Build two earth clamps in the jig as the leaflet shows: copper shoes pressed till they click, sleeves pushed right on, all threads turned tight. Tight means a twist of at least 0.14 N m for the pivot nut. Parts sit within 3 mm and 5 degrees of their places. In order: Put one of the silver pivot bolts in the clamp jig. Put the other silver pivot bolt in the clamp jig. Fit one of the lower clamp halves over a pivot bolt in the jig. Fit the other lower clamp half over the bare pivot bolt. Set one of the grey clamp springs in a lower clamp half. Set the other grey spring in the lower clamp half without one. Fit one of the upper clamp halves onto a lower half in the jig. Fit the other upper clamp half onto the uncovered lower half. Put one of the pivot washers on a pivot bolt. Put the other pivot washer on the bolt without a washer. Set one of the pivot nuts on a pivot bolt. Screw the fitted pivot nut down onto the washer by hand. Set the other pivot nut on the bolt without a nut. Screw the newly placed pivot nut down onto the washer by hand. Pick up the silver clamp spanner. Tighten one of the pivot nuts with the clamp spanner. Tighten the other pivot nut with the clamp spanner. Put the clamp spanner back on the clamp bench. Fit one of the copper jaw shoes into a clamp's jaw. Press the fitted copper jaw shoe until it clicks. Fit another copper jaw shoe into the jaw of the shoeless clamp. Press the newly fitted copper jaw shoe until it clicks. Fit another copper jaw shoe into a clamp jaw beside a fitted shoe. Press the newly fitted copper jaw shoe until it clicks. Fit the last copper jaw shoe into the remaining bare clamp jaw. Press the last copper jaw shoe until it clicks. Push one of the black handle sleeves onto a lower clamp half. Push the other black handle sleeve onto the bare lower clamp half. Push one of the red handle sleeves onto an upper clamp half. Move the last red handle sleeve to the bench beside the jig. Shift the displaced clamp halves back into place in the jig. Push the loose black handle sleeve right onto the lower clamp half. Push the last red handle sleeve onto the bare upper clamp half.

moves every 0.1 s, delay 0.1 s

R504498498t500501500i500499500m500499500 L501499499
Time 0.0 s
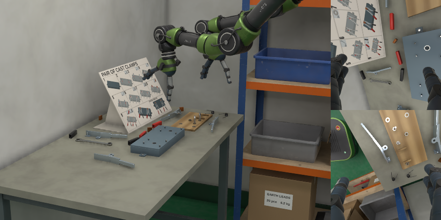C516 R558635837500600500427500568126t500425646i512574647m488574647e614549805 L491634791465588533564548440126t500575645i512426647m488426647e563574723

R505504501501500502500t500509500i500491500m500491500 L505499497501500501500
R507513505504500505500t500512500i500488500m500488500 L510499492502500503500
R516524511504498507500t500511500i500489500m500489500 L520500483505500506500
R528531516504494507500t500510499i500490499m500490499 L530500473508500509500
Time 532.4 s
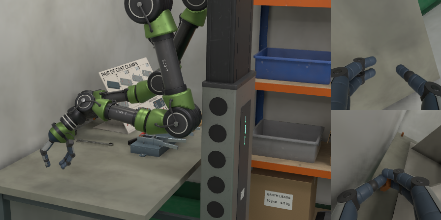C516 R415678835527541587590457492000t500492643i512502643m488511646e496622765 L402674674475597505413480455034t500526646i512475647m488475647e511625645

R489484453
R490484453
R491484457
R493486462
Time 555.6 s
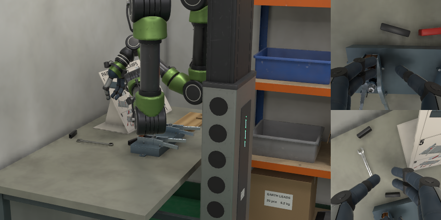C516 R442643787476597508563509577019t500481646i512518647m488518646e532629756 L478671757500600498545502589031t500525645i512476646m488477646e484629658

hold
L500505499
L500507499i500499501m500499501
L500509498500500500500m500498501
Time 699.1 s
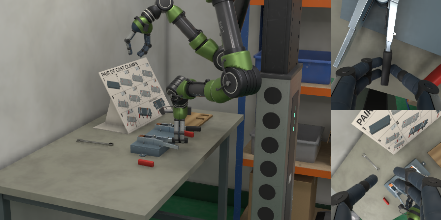C516 R468598798474597502588523543027t500477646i512522646m488521646e563603794 L513676744500600499516501599010t500514645i512487647m488487646e558597659

Lt500498499m500501499
Li500503499
Lt500498500m500501500
hold
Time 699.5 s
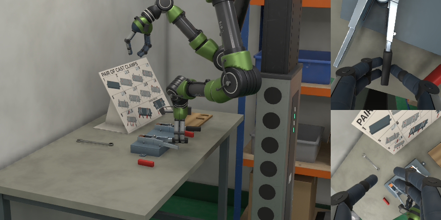C516 R468598798474597502588523543027t500477646i512522646m488521646e563603794 L513676744500600499516501599011t500515645i512487647m488486646e558597659

Lt500493498i500506498m500505499
Lt500486494i500511496m500511496
L499499500t500480490i500517493m500516493
L497499500
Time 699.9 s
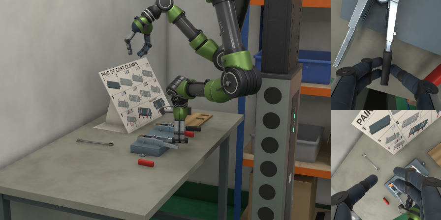C516 R468598798474597502588523543027t500477646i512522646m488521646e563603794 L513676744500600499516501599009t500513644i512488646m488487646e558597659

L496499500
L496499501t500481491
L497499501
L497499501
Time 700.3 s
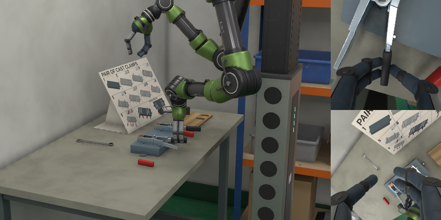C516 R468598798474597502588523543027t500477646i512522646m488521646e563603794 L512676744500600499516501599008t500513644i512488646m488487646e558598660

hold
hold
L497499500
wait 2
L498499500
L499499500t500486494i500513495m500511496
L500499500t500495498i500504499m500504499
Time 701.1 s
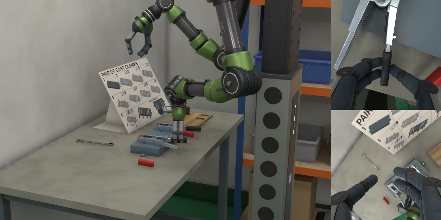C516 R468598798474597502588523543027t500477646i512522646m488521646e563603794 L512676744500600499516501599008t500513644i512488646m488487646e558598660

Lt500501500i500499500m500499500
Lt500502500i500498500m500498500
Lt500503500i500497500m500497500
Lt500504500i500496500m500496500
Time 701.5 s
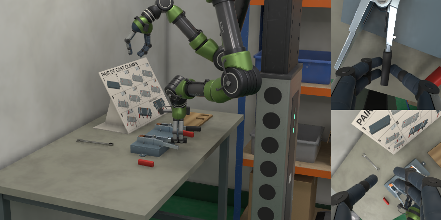C516 R468598798474597502588523543027t500477646i512522646m488521646e563603794 L512676744500600499516501599013t500515645i512486647m488485647e558598660

Lt500507500i500493500m500494500
Lt500506501m500494500
hold
hold
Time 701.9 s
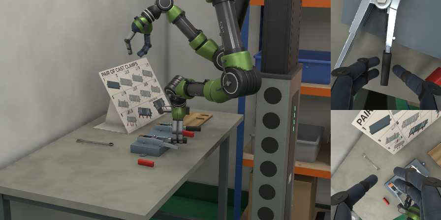C516 R468598798474597502588523543027t500477646i512522646m488521646e563603794 L512676744500600499516501599025t500522645i512479647m488480647e558598660

L501498500
L501490500500501500500
L500482499500503500500
L498477495500511501500
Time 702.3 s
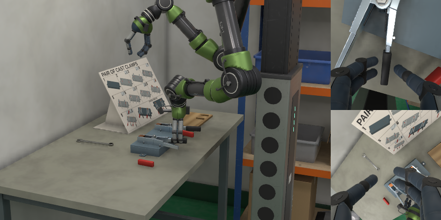C516 R468598798474597502588523543027t500477646i512522646m488521646e563603794 L512674744500600499517501599027t500523645i512478647m488478647e559598660

L494478491500522502500
L490485486500536504500
L487492482500546506500
L486496480501553508500
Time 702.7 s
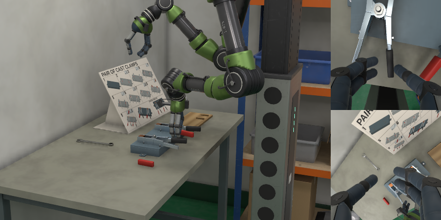C516 R468598798474597502588523543027t500477646i512522646m488521646e563603794 L509668741496600500544502590027t500523645i512478647m488478647e562598664

L485498478501556510500
L485499478500558512500
L485500477499558513500
L485500476498558514500
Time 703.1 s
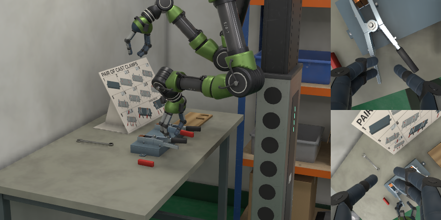C516 R468598798474597502588523543027t500477646i512522646m488521646e563603794 L503667734486599507589510545027t500523645i512478647m488478647e563599670

L485501476497558514500
L485501476495558515500
L484502477492557515500
L484502477490557513500
